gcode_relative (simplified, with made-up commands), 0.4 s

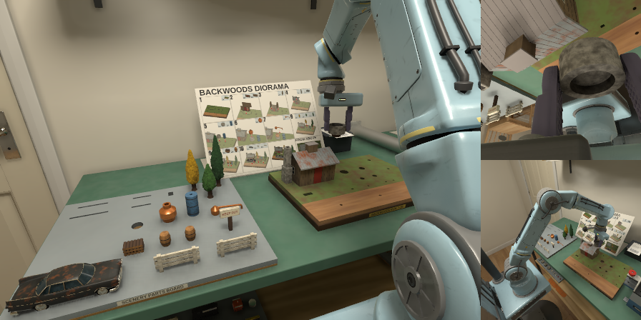R 544 -180 174, -19 8 -98, -40 -91 0, 43. Base. Camera -37 244 370, 88 -26 -39, -29 -96 -3

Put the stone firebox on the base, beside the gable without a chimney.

G91 G1 X4.8 Y-40.1 Z-70.6 A0.0 B-0.3 C-3.9 S38.5
